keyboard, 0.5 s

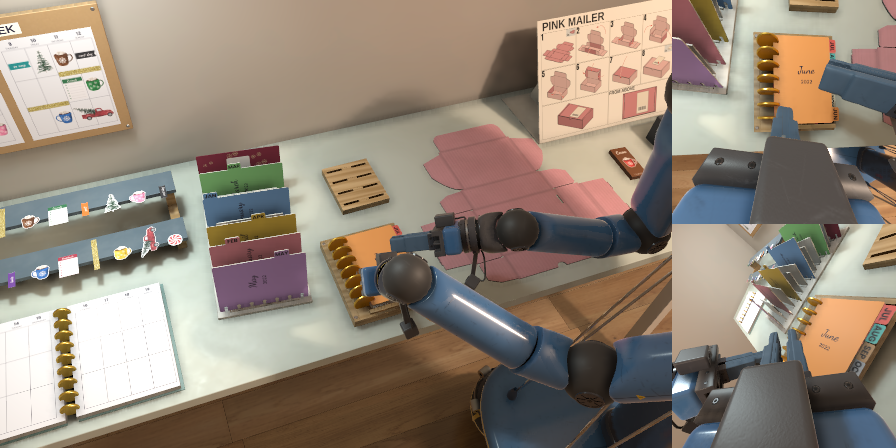R 149 909 717, -94 33 9, 28 61 74, 13. L 110 930 648, -10 82 56, 99 0 17, 0. Base. Camera 1035, 2 77 64, 100 -3 0

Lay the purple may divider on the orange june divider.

R> a67 r24 w1 i11 q17 l6 L> d2 r2 s43
